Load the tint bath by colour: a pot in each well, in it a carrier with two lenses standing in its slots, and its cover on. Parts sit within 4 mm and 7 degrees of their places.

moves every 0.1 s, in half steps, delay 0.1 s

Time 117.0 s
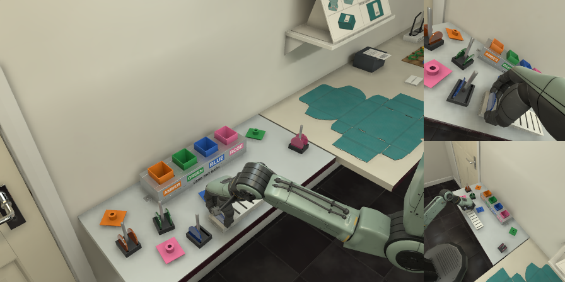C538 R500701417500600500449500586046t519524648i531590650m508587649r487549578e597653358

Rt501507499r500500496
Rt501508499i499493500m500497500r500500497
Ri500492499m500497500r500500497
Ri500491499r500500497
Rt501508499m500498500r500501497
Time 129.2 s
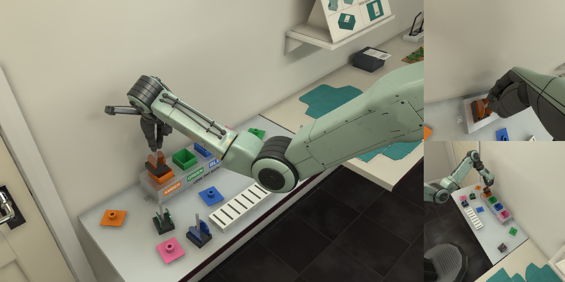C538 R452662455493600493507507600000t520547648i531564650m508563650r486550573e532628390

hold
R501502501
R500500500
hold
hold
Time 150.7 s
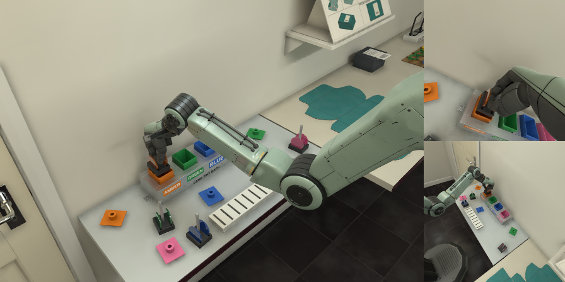C538 R454676454494600499444498583000t521549648i530564650m508558648r486550573e549639387

R503506497
R500504500
R500502500
R504500502
R508500500
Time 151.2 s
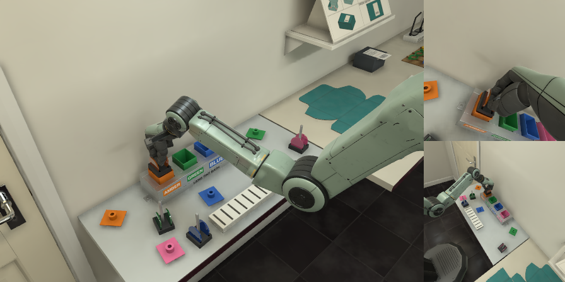C538 R454677453494600499444497583000t521549648i530564650m508558648r486550573e549640387

hold
hold
R497502500500500497500
R494504500500500494500
R494502500500500492500
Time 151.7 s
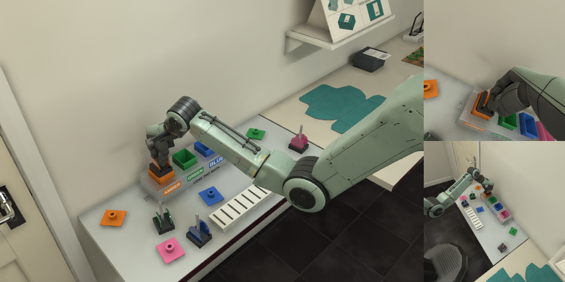C538 R454677453496600499444498583000t521549648i530565650m508558648r486550573e549639387

R494502500500500492500
R496502498500500494500
hold
hold
R501498501
hold
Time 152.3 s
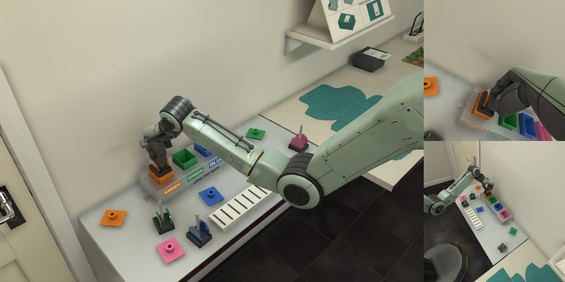C538 R454678453500600499444501583000t521549648i530565650m508558648r486550573e546638388

hold
hold
R500502500
R500506500
R500510500
R500512500
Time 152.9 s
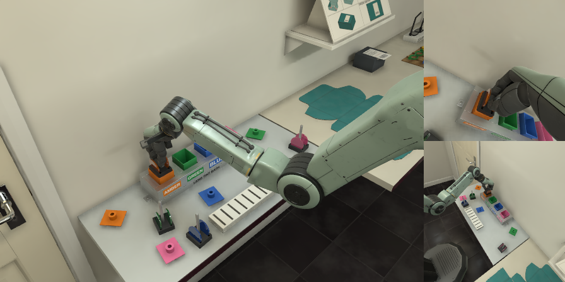C538 R454679453500600499444501583000t521549648i530565650m508558648r486550573e546638388

R500512500500500497500
R500510500
R499508501
R500510500
R500510500
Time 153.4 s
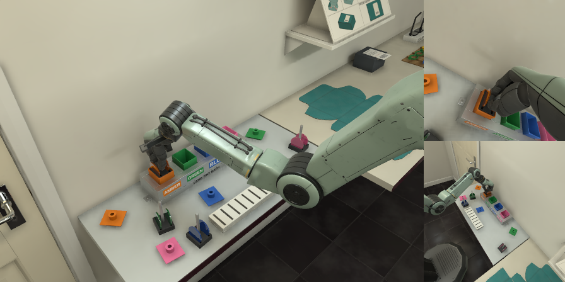C538 R454682453502600499444502583000t521549648i530565650m508558648r486550573e546638388

R500508500
hold
hold
hold
R500498500500508500500
R499498499500516500500
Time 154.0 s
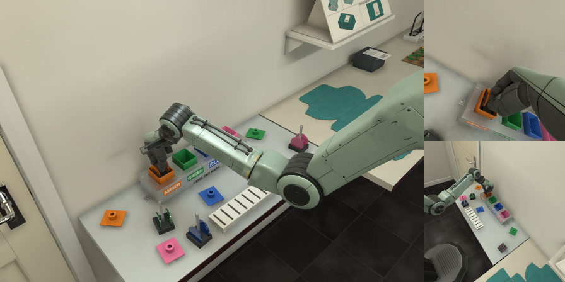C538 R454683454502600499445502583000t521549648i530565650m508558648r486550573e546638387

R499500499500522500500
R499500499500526500500
R497500500500528500500
R497500500500530500500
R497500500500534500500
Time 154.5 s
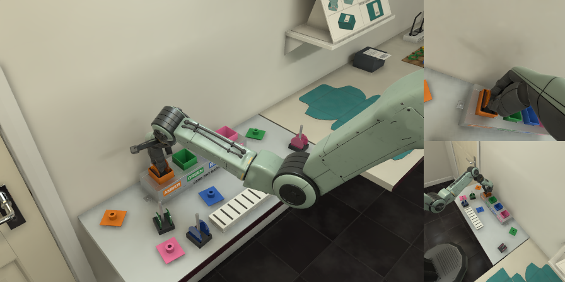C538 R453683453502600499465502593000t521549648i530562649m508559648r486550573e542636387

R497500500500536500500t499506498i500498499m499500500
R494500500500534500500t501516494i499493498m499495498
R492500500499532501500t503526489i498489496m498490495r500500498
R493500498498524504500m498490494r500501497
Ri497489495m498490494r500501497
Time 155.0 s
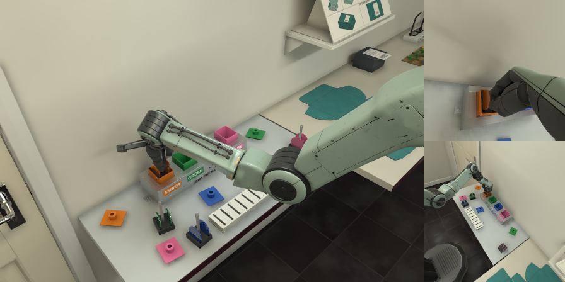C538 R453683453504600499488501599000t519552647i530560649m509559649r486550572e536632387

R494500500t503523490i497487495m498493496r500501497
Ri497488495
Rm499493496r500501498
Ri497487494
hold
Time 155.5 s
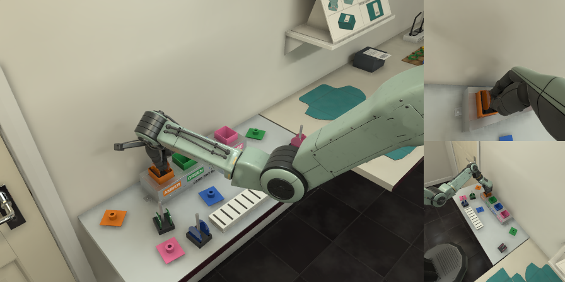C538 R453683453502600499492501600000t520553647i531562650m508556648r486552568e536632387

hold
Rt502523490i501505501
Ri500506501
hold
Ri501505500
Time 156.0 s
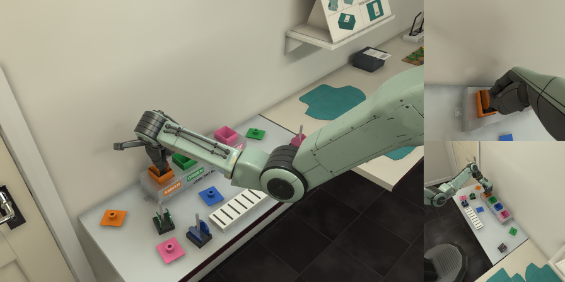C538 R453683453502600499493501600000t522556646i532565650m509559648r486552567e536632387

Ri501505500
Ri501505500m498490495
Ri501505500
Ri501505500
Ri502506501
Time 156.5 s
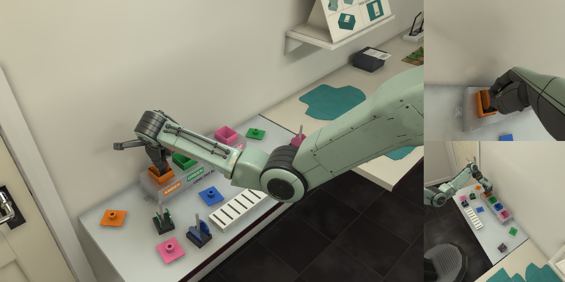C538 R453683453502600499493501600000t522557646i533571649m509559648r486552567e536632387

Ri503509501
Ri503509502
Ri501503501
Ri499498500
R494502500499492501500
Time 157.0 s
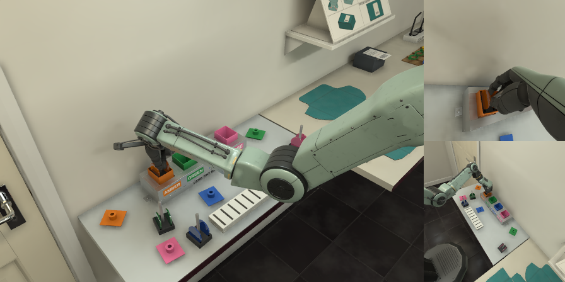C538 R453683453502600499493501600000t522557646i536578651m509559648r486552567e536632387

R496504501499484501500i499498500
R497504500499476501500
R497506500499470501500i500499500
R499506501500468500500
R499506501501468501500
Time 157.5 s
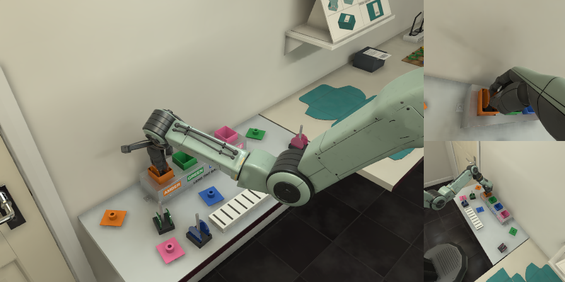C538 R453684453503600499471502596000t523557646i535577651m508558648r486552567e541635387

R500508503500470503500i500499500
R500508503499474501500i499497499m499492496
R497506503499482501500i499495499m499493497
R497506503499488501500i499494499
R497504503500492500500t498518491i499494499m498494497
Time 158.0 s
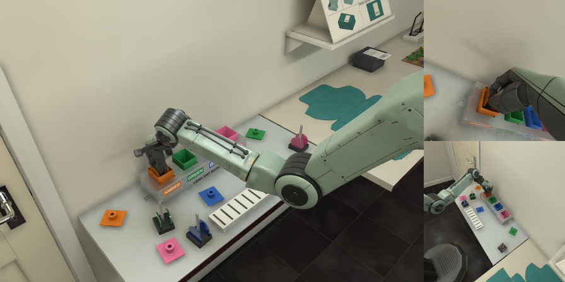C538 R454686453502600499453502588000t524557646i535576651m508557648r486552567e545637387

Ri500494498
Ri500494498
Ri501494498
Rm500495497
Ri501495499
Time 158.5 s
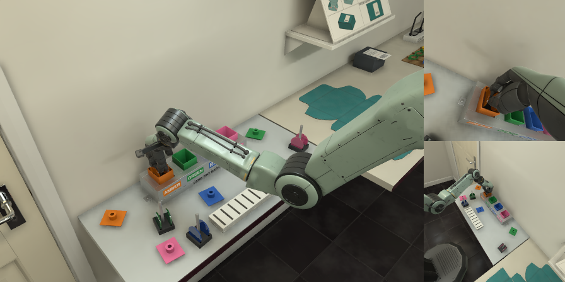C538 R454686453503600499452502588000t523557646i535576651m508556647r486552567e545637387

R497498500i501496499
Ri501496499
Rt499518491m501509504
Rm501506501
Ri501496500m501506500
Rm501506500
Ri500494499m502507502
Ri500492498m502510504
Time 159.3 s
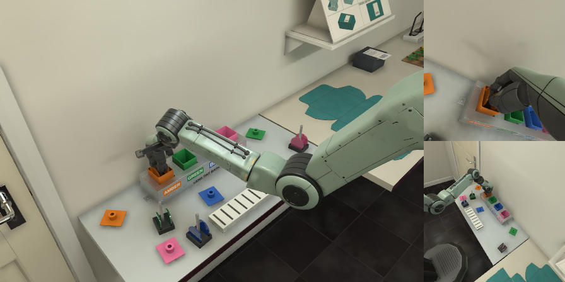C538 R454686453503600499453502588000t524559645i535577652m508560646r486552567e545637387

Ri500493498m502511505
Rm501511505
Ri499494498m500512505
hold
Ri498493498m499512505
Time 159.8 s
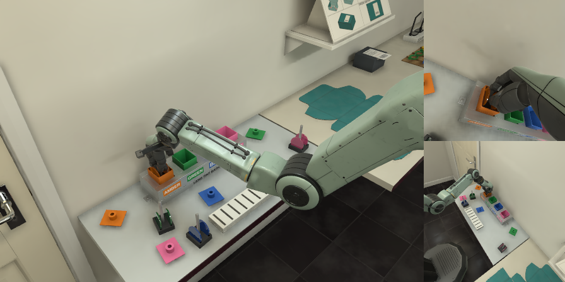C538 R454686453503600499453502588000t524560645i535578651m508561647r486552567e545637387

Ri498491497
Rt499515492i499489497m500512505
Rt498489503m501509503
Rt499486503m501506500
Rt499487502i500490498m501506500
Rt497486502m501506500
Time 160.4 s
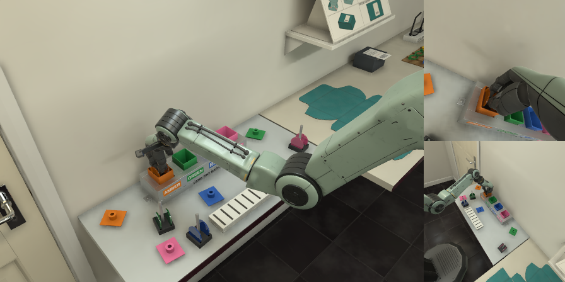C538 R454686454503600499452502588000t523549647i534573650m508560645r486552567e545637387

Rt498494501i501496499m501506500
Rt499499501i501499500m501506500
Rt500502500i501507501m501507501
Ri500509502m500510504
Ri499509502m499511505
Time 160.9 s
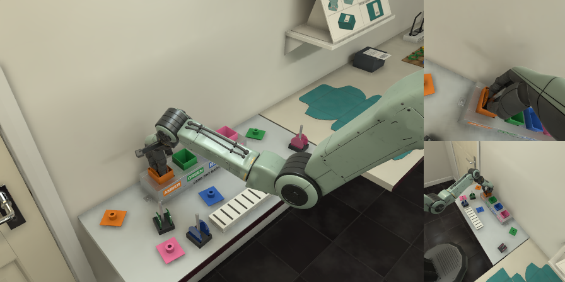C538 R453686453503600499451502587008t521545648i535575650m509569645r486552567e545637387

Ri499510502m499511505
Ri500507500m499511504
Ri502503499m500511504
Ri502497498m502511503
Rt501498501i501492499m504511503
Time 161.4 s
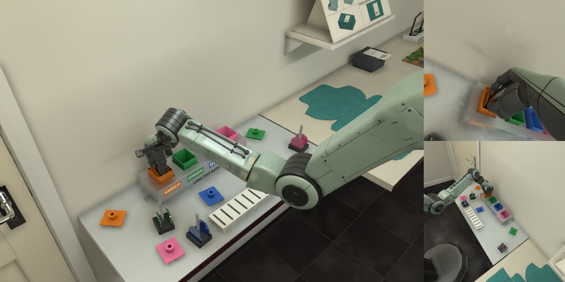C538 R454686453502600499451502587014t521546648i534581650m509576649r486552567e545637387

Ri502494500m504511503
Ri501494500m504510502
Rt500501500i501494500m502509501
Rm499508500
Rt499501499i500495499m497507499
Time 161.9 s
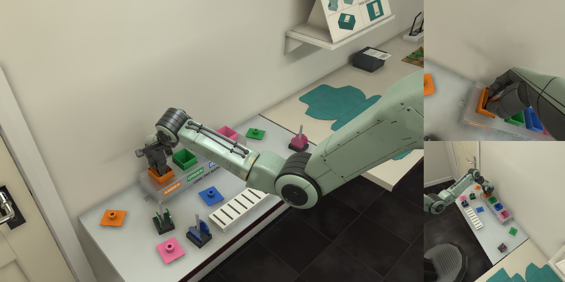C538 R454686453503600499452502587016t522545649i536575651m513584650r486552567e545637387

R499498499i499497498m497505499
R500494500i499500499m497505500
R500492500i500502499m497504501
R500492500m497503502
R500494500m497500502
